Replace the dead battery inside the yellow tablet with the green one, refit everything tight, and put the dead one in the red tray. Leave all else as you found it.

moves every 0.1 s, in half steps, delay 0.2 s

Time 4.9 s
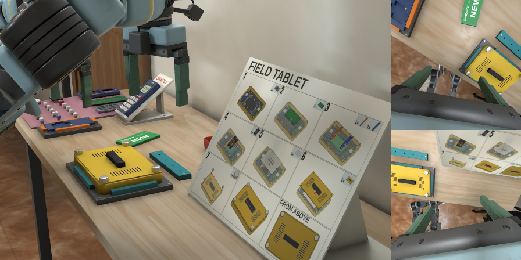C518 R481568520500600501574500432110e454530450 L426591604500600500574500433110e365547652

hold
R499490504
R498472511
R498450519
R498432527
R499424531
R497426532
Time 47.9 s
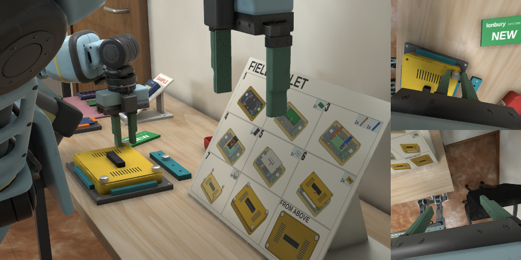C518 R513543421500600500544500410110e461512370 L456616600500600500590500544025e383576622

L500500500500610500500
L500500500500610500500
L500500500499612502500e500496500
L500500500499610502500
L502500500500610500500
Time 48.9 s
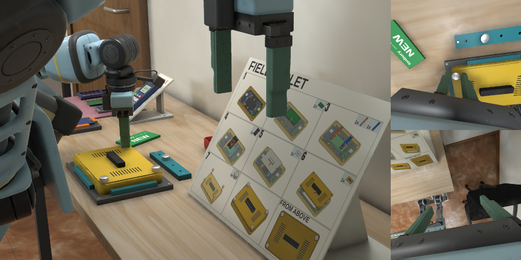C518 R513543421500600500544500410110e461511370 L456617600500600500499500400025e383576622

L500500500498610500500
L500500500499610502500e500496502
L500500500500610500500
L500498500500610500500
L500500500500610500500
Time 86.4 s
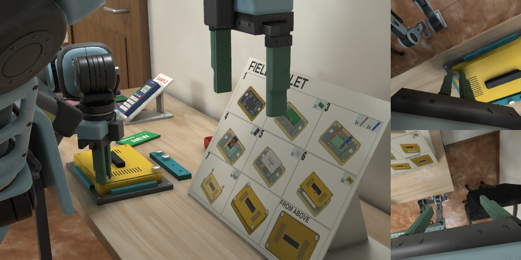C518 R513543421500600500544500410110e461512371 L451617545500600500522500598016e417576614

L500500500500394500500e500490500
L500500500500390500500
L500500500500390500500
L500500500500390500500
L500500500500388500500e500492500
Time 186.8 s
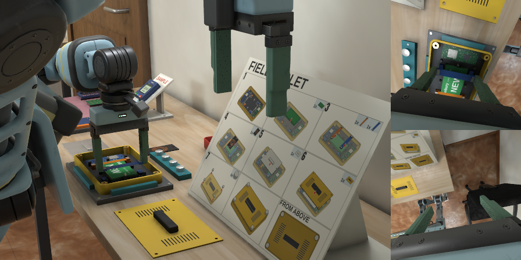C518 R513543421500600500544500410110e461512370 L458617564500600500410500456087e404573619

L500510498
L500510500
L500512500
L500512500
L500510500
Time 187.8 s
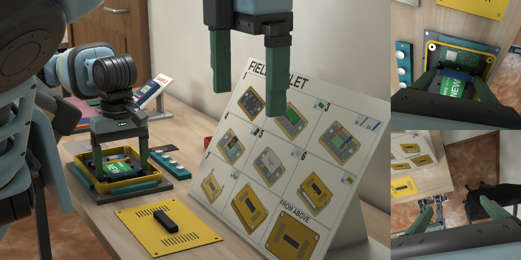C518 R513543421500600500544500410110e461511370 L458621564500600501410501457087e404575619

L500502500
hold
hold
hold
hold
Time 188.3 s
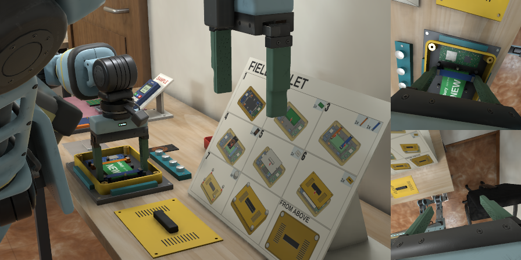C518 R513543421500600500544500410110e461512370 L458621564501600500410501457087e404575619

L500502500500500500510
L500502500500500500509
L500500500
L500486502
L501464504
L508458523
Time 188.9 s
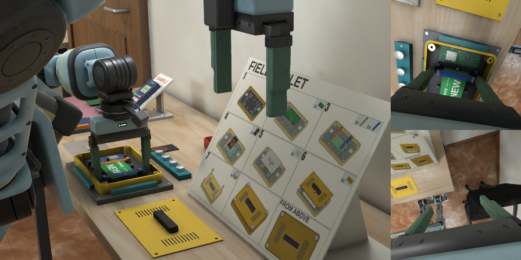C518 R513543421500600500544500410110e461512370 L458621564500600500410501457096e404575619

L517464555
L524478583
L527488594
L528498600
L531500602
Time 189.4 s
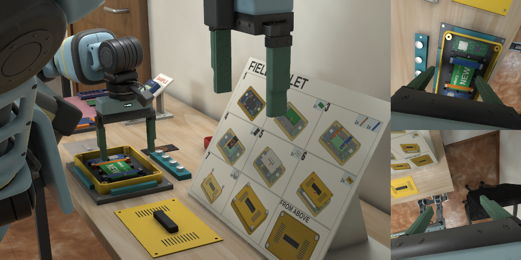C518 R513543421500600500544500410110e461512370 L461613574501600500410501457096e400572620

L531502602e488494503
L531502602500498500500e496492501
L530506598
L528514592
L521528569
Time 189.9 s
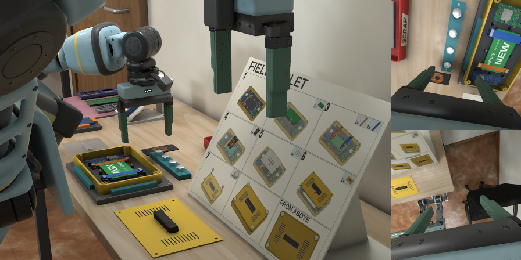C518 R513543421500600500544500410110e461512371 L469612601500600499410500456096e395571621

L513538538
L505532513
L500516502
hold
hold
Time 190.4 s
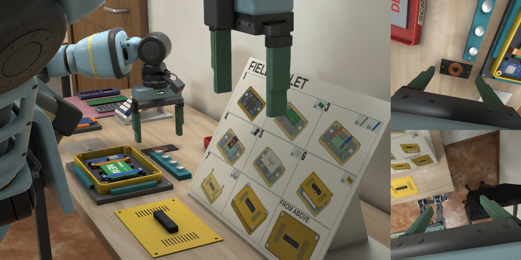C518 R513543421500600500544500410110e461512370 L474619616500600499410500456096e397574621

L500502500
L500510500
L500520500
L500526500
L500526500
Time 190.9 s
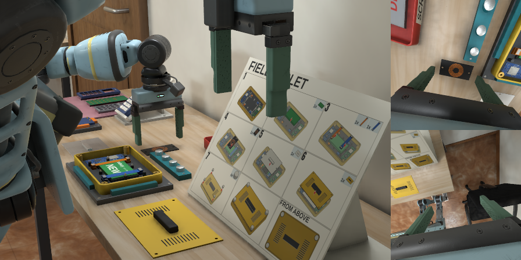C518 R513543421500600500544500410110e461512370 L474621616501600500410501456096e397574621

L502520500
L500516500
hold
hold
L500502500500500502478
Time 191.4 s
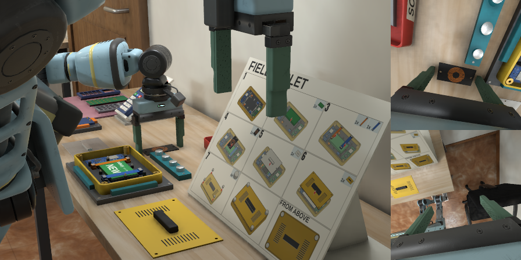C518 R513543421500600500544500410110e461512370 L474626616501600500410501456096e397576621

hold
hold
hold
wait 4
L500482500
L500460500
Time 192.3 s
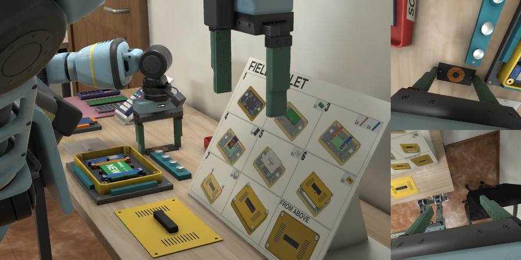C518 R513543421500600500544500410110e461512370 L474626617500600500410500456083e397576620

L500442498
L496438491e498472500
L483450463
L470470433
L458490411
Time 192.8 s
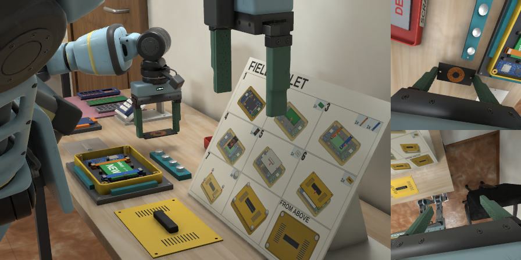C518 R513543421500600500544500410110e461511370 L473614615500600500410500456083e397572621

L456496402
L453500398
L453500398e496494501
L453504400
L457510407
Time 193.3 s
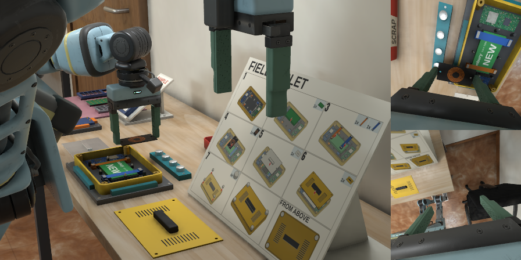C518 R513543421500600500544500410110e461511370 L462612590500600501410500456083e393572621

L470522433
L485530463
L494522485
hold
hold
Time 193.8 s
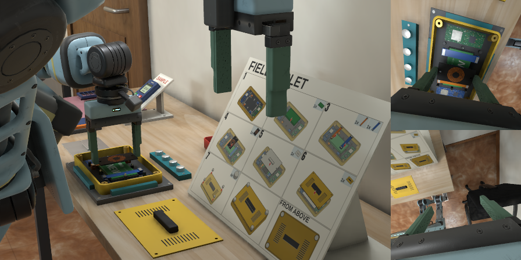C518 R513543421500600500544500410110e461511370 L454616573499600500410500456083e394572621

hold
L500502500
L500504500500498498500
L500506500
L500508500
L500510500
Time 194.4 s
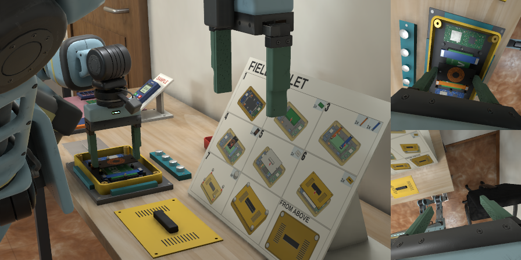C518 R513543421500600500544500410110e461511370 L454617573500600500411500455083e394573621

L500510500
L500508500
L500508500
L500508500
L500508500
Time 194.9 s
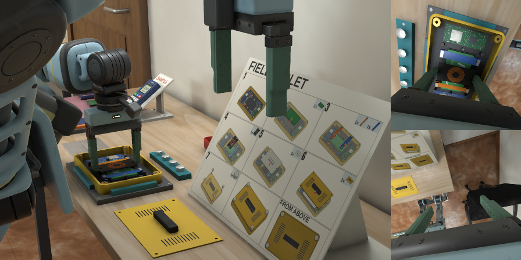C518 R513543421500600500544500410110e461511370 L454620573500600500411500455083e394574621

L500508498
hold
hold
L500500500
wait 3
L500500500500500500510
L500500500500500500509
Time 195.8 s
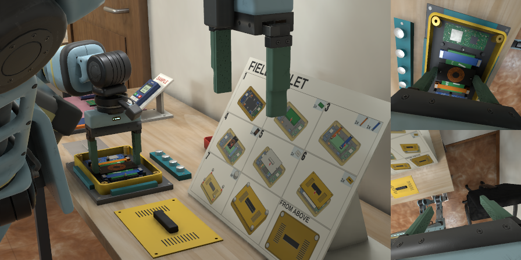C518 R513543421500600500544500410110e461511370 L454621573500600500411500455083e393575621

hold
hold
L500492500
L499474502
L493462514500500500460
L479462542500500500460
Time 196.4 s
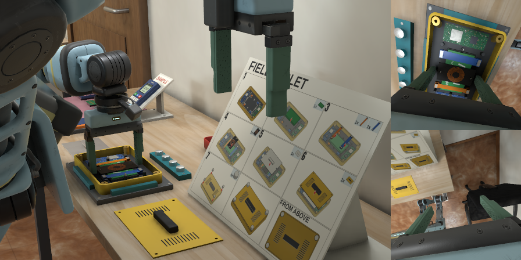C518 R513543421500600500544500410110e461511370 L454620573500600500411500455092e393574621

L465472570500500502460
L456486589500500500464
L451496596
L451500596
L451500596
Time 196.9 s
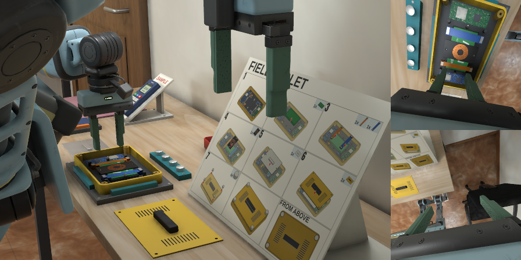C518 R513543421500600500544500410110e461511370 L447612586500600500411500455036e380571622

L451500596
L451502596502502501500
L455508593
L461520577
L474534547500500500500
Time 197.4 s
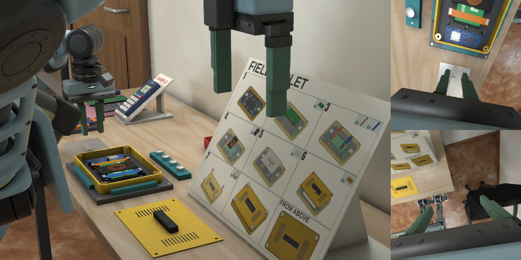C518 R513543421500600500544500410110e461511370 L434612613501600500410500456028e357569619

L489536523
L498520507
hold
L500500500
hold
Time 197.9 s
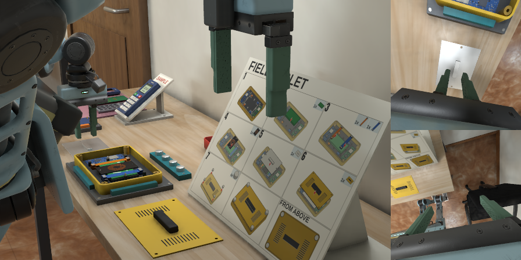C518 R513543421500600500544500410110e461511370 L428619625500600500410500456028e351569617

L500504500
L501514498
L501522498500498500500
L500524500
L500522500
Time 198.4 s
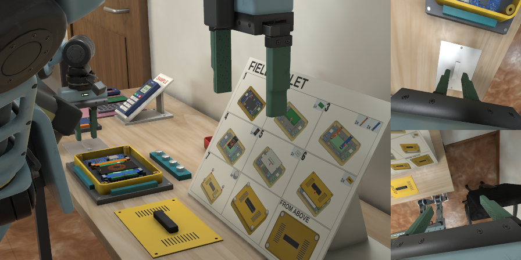C518 R513543421500600500544500410110e461511370 L428621624500600500410500456028e351569617

L500520500
L500514500
hold
hold
L500500500500500500472
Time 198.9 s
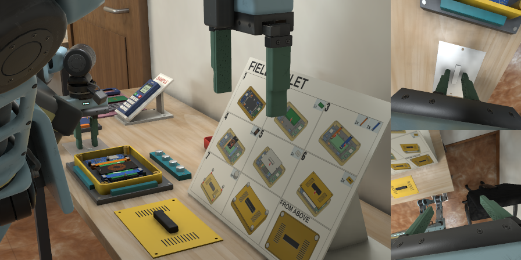C518 R513543421500600500544500410110e461511370 L428626624500600500411500455028e351569617

hold
hold
hold
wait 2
L500480500
L500460500
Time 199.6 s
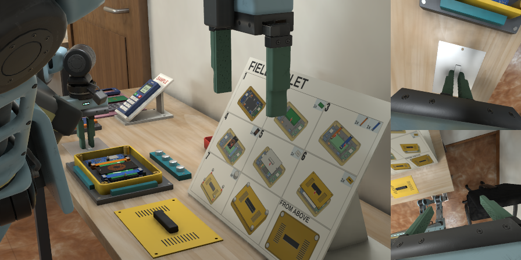C518 R513543421500600500544500410110e461511370 L428626624500600500411500455011e351569617

L502444500
L504438493
L515450470
L529470442
L542486418e547504517
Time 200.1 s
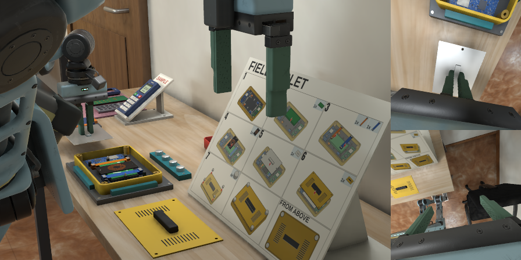C518 R513543421500600500544500410110e461511370 L429615624501600500411501455011e352569617

L547494406e560504519
L549500404e568502517
L547502404e577502514
L549500404
L549500404
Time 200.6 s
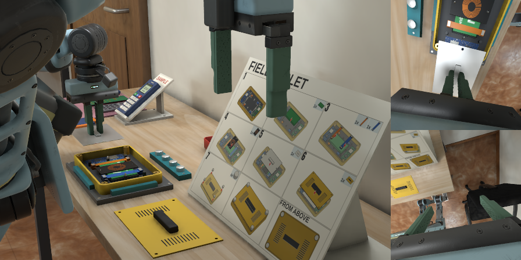C518 R513543421500600500544500410110e461511370 L439611603500600500411500455011e365570621

L547504406
L543510414
L529520440
L517528467
L507522488
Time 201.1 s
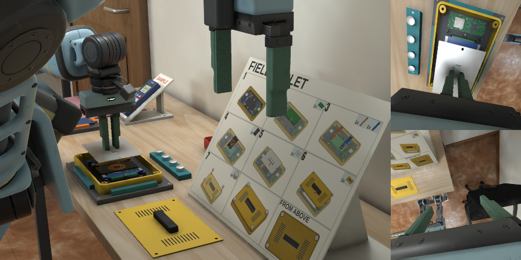C518 R513543421500600500544500410110e461511370 L451612577500600500411500455011e390572622

L501508498
hold
hold
L500500500500502500500
L500504500
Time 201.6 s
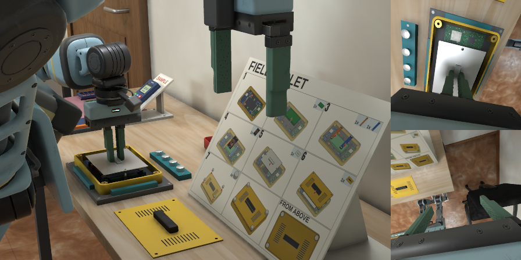C518 R513543421500600500544500410110e461511370 L454616573500600500411500455011e394574621

L500506500
L500508500
L500508500
L500508500
L500508500
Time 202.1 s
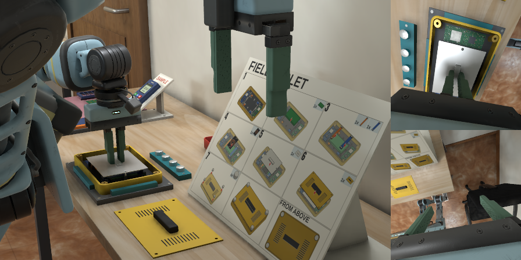C518 R513543421500600500544500410110e461511370 L454617573500600500410500456011e394574621

L498510500
L500508500
hold
hold
L500500500
hold
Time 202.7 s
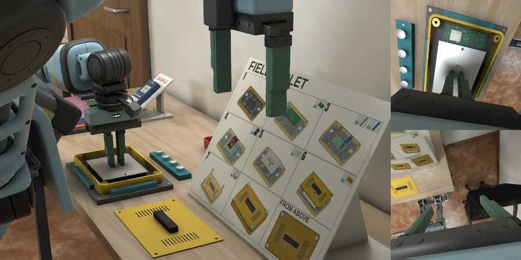C518 R513543421500600500544500410110e461511370 L454619573500600500410500456011e394575621

hold
hold
L500500500500500500511
hold
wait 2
L500494500
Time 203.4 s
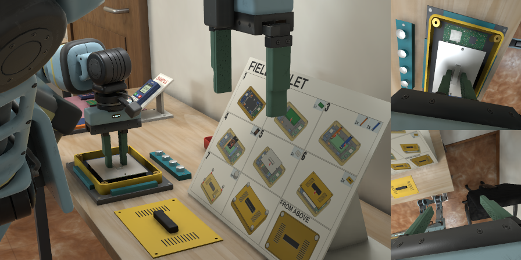C518 R513543421500600500544500410110e461511370 L454619573500600500410500456022e394575621

L503476495
L510464481500500500518
L525468451
L538480427
L545490413
L546498411e603494459
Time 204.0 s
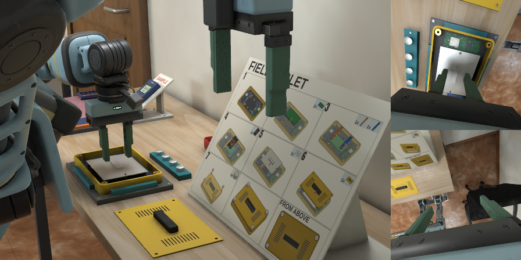C518 R513543421500600500544500410110e461511370 L456613568500600500410500456040e401573620

L546500409
L546500409500500498500
L545500407
L546500409e582474437
L546500409e575464435
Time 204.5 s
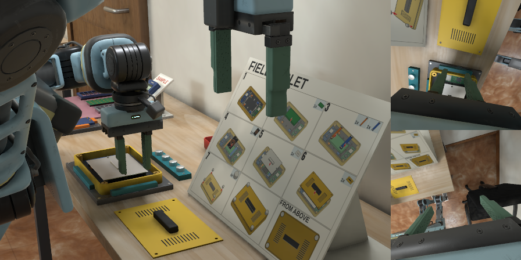C518 R513543421500600500544500410110e461511370 L469612541500600500410500456040e433573604

L546502411e570478430
L544508411e564496425
L538518425
L523530451
L511532477
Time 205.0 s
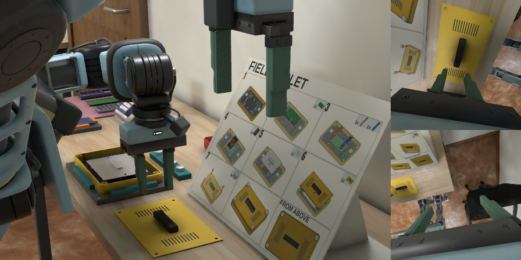C518 R513543421500600500544500410110e461511370 L480613519500600501410500456040e448568589

L504518493
hold
hold
L498512500
L498522500
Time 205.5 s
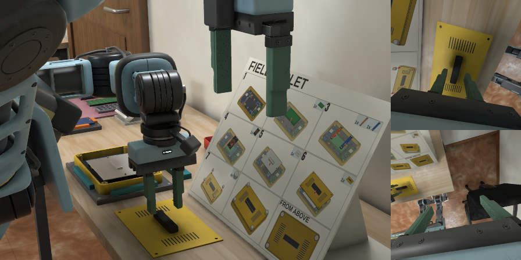C518 R513543421500600500544500410110e461511370 L483618512500600500410500456040e452571582

L500526502
L500524502
L500520500
L500516500
hold
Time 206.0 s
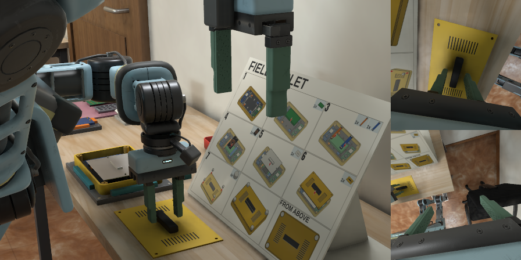C518 R513543421500600500544500410110e461511370 L483623512500600500410500456040e452574583

hold
L500500500500500500469
hold
hold
hold
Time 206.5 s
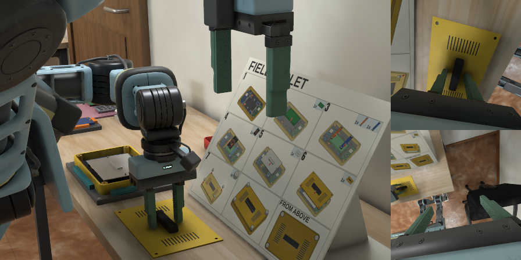C518 R513543421500600500544500410110e461511370 L483625512500600500410500456027e452575583

hold
hold
L500480500
L500460500
L500442500
L497438505e499462504
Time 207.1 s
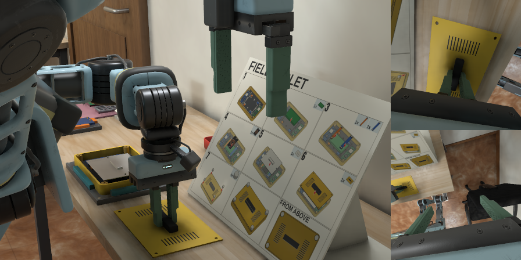C518 R513543421500600500544500410110e461511370 L483624512500600500410500456017e452574583

L484450528e482468529
L466468555e463482552
L453484577
L447494587
L444500592
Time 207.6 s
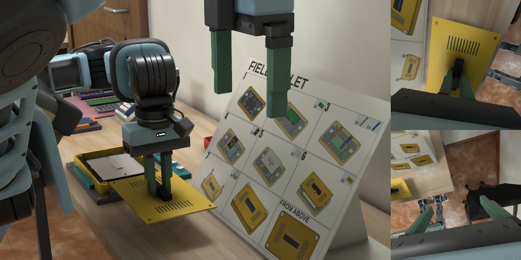C518 R513543421500600500544500410110e461511370 L480611518501600500410501456017e448567588

L444500594
L444500592e407504568
L444500592e400498561
L444498592
L445500589
